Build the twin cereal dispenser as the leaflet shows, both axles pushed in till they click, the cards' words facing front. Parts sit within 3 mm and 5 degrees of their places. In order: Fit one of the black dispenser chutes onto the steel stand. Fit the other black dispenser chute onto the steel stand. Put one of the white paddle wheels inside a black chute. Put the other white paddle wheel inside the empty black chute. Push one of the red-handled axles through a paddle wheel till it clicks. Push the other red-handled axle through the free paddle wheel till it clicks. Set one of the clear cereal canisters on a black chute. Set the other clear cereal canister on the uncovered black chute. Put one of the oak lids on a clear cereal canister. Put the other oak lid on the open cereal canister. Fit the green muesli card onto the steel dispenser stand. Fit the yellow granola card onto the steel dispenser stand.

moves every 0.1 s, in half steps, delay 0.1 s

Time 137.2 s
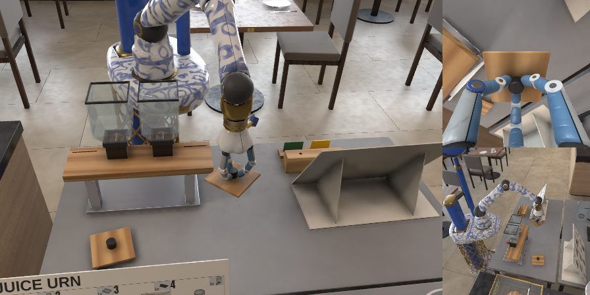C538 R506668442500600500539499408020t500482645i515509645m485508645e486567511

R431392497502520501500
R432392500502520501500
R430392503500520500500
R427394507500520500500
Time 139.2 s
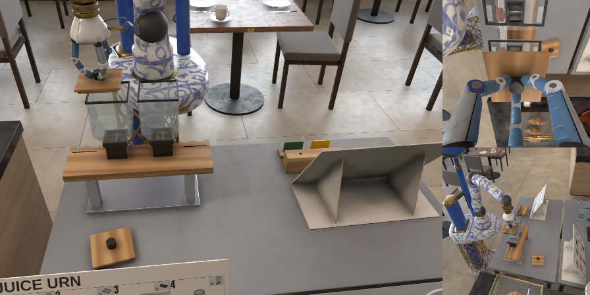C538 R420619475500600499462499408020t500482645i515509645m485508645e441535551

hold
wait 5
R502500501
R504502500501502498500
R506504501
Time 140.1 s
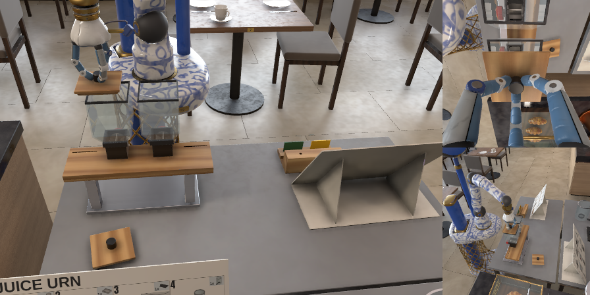C538 R420619475500600499462499408020t500482645i515509645m485508645e441535551

R506504501
R508504503
R509504501
R509506501501500498500
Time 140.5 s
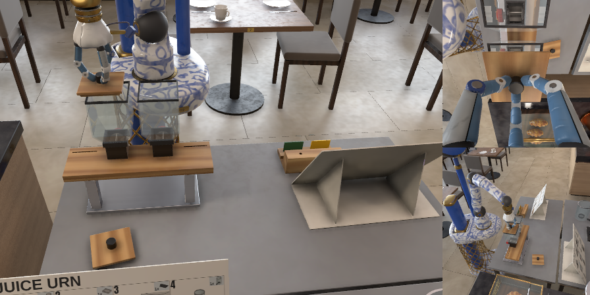C538 R421620475501600500461500408020t500482645i515509645m485508645e441535551

R508506503
R508504503
R508504503
R506508501
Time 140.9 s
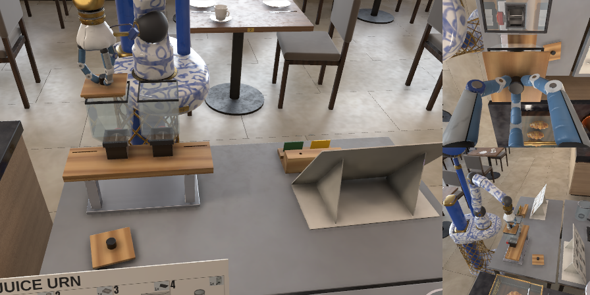C538 R423622475501600500461501408020t500482645i515509645m485508645e441535551

R502510501
R500510500
R500510500
R500510500
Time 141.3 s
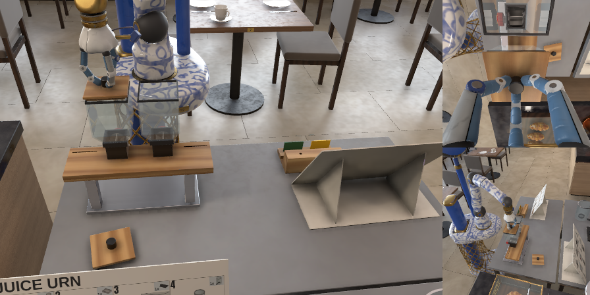C538 R424624476501600500461501408020t500482645i515509645m485508645e442535550

R500508500
R500508500m522487486
R500508500
R500498500
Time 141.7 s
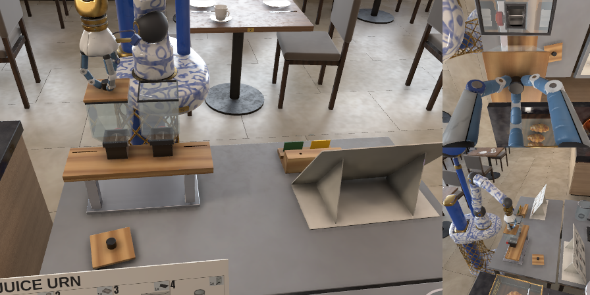C538 R424626475501600500461501408020t500482645i515509645m485508645e442536550

R500498500
hold
hold
hold
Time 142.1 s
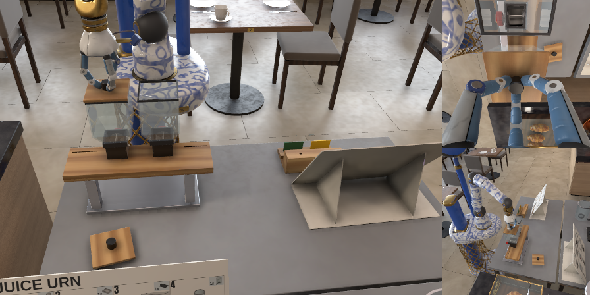C538 R424626476501600500461501408020t500482645i516509645m485508645e442536550

hold
R500500500t500516492i480487487m520488488
Rt500508496i490494495m509494495
Rt500499500i500500501m500500501
Rt500499500i501501500m499501500
Rt500499500i501501500m499501500
Rt500499499i501501499m499501499
Rt500497500i503502500m497502500
Rt500493501i506503500m494504500
Rm495503501
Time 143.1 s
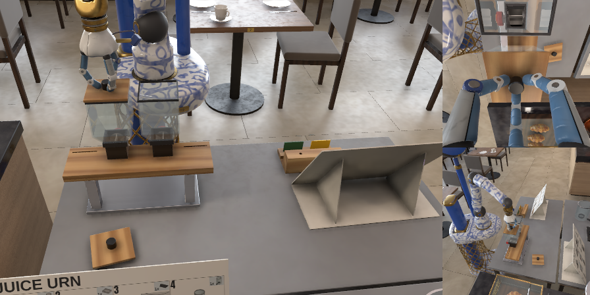C538 R424626476501600500461501408028t500478645i519511646m481511646e442536550

Rt500496501m496502501
Ri502501501
hold
hold
R500488500t500497500i502501500m497502500
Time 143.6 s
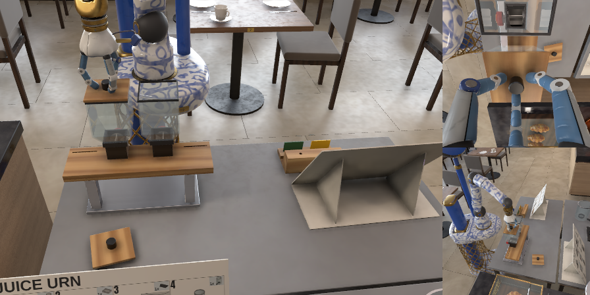C538 R424626476501600500461501408039t500473646i524514647m477513646e442536550

R500472500
R499454497
R500446486
R503468446500494500500
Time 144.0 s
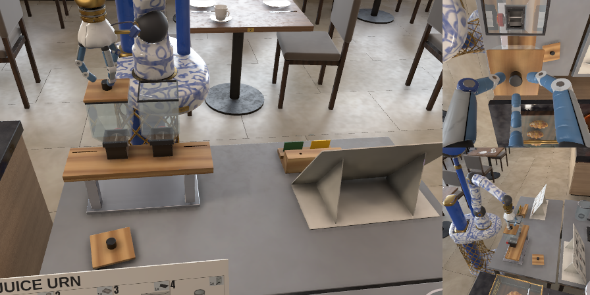C538 R424619475501600500461501408044t500470646i526515647m474515647e441535552

R507498405502490501500
R508528385502488501500
R506546386500488500500
R502568402497490501500
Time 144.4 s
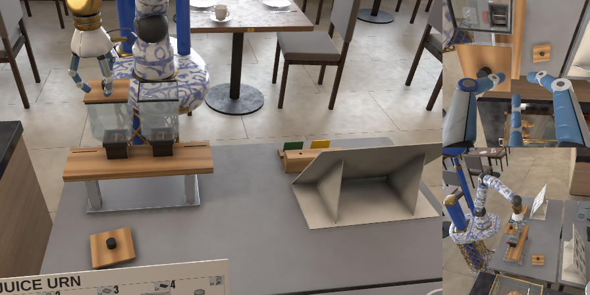C538 R425619456501600502467502406044t500470646i526515647m474515647e450540534

R504588418497492501500
R505604435497494501500
R502614447496496500500
R501616453496496500500
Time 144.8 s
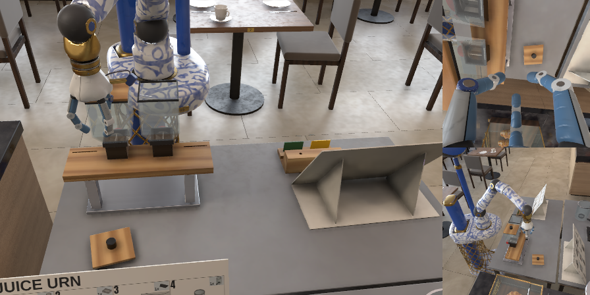C538 R426641438501600502472502404044t500470646i526515647m474515647e455554510

R502616456497496501500
R503618457497496501500
R502618459497496501500e502570440
R501618461497496501500e501576442
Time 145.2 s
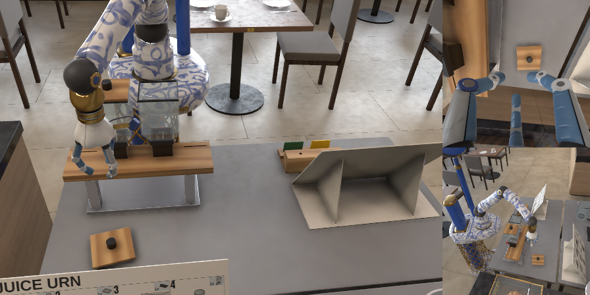C538 R427666429501600502476502403044t500470646i526515647m474515647e455568496

R502618459497496501500
R500618458497496501500
R502616459497496501500
R503604464
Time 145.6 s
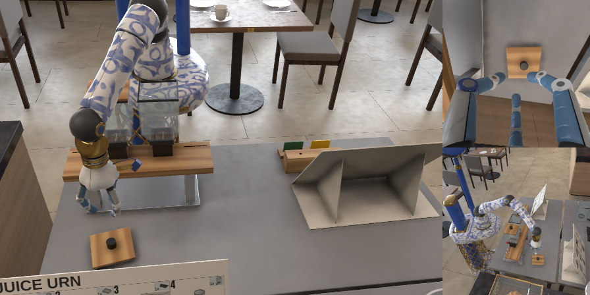C538 R427687422500600502478502402044t500470646i526515647m474515647e454581487

R501586472497498498500
R500562486497498498500
R499540494
R501520498
